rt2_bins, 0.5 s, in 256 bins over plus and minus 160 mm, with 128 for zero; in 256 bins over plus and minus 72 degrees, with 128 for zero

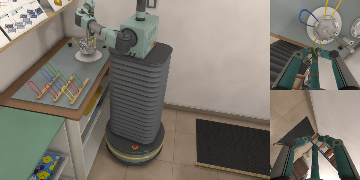R -90 -396 471, -62 -54 -57, -38 -43 82, 22, tips 0 -19 146, 16 10 147, -16 10 147. L 497 -139 1011, 0 0 -100, 91 -42 -1, 0, tips 0 8 146, 6 -3 147, -6 -3 146. Base. Camera -494 1366 1781, 29 -75 -60, -92 -39 5

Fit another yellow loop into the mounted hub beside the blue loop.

0 128 128 128 128 128 128 215 128 128 128 128 128 128 128 128 128 128 128 123 128 128 128 255 128 128 128 128 128 128 128 128 128 128 128 128
